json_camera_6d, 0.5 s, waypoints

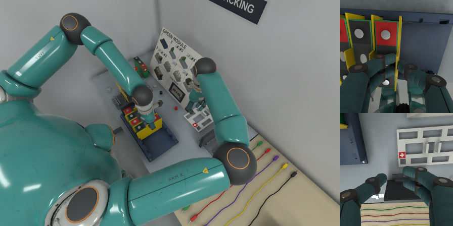R 118 -18 701, 2 53 85, 81 -50 29, 25, tips 0 -24 146, 12 18 147, -12 18 147. L -101 52 742, -3 48 88, 58 72 -37, 0, tips 0 8 145, 12 -7 146, -12 -7 146. Base. Camera 770, -2 -54 -84
{"right": {"position": [0.118, -0.018, 0.701], "rotation": [-0.580, -0.683, 0.444, 0.814, -0.500, 0.294], "gripper": 0.025, "thumb": [0.000, -0.024, 0.146], "index": [0.012, 0.018, 0.147], "middle": [-0.012, 0.018, 0.147]}, "left": {"position": [-0.101, 0.052, 0.742], "rotation": [0.812, -0.503, 0.297, 0.583, 0.722, -0.373], "gripper": 0.000, "thumb": [0.000, 0.008, 0.145], "index": [0.012, -0.007, 0.146], "middle": [-0.012, -0.007, 0.146]}, "base": [0.000, 0.000, 0.000]}

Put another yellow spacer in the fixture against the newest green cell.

{"right": {"position": [0.118, -0.019, 0.701], "rotation": [-0.580, -0.683, 0.444, 0.814, -0.500, 0.294], "gripper": 0.018, "thumb": [0.000, -0.020, 0.145], "index": [0.012, 0.017, 0.146], "middle": [-0.012, 0.017, 0.146]}, "left": {"position": [-0.102, 0.039, 0.723], "rotation": [0.812, -0.502, 0.298, 0.583, 0.722, -0.372], "gripper": 0.003, "thumb": [0.000, 0.012, 0.145], "index": [0.012, -0.010, 0.146], "middle": [-0.012, -0.010, 0.146]}, "base": [0.000, 0.000, 0.000]}
